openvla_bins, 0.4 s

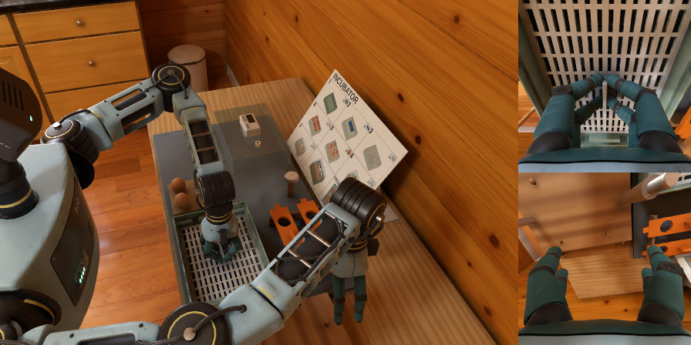R 150 212 802, 0 74 68, -12 -67 73, 112, tips 19 -66 131, 19 66 131, -19 66 131, -19 -66 131. L -92 196 1049, -1 73 68, 96 -19 22, 0, tips 19 8 130, 19 -8 130, -19 -8 130, -19 8 130. Base. Camera 925, 0 -74 -68

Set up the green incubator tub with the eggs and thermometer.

128 128 128 128 128 128 255 128 128 128 128 128 128 128 128 128 128 128 128 128 134 133 128 128 128 0 128 128 128 128 128 128 128 128 128 128 128 128 128 128 128
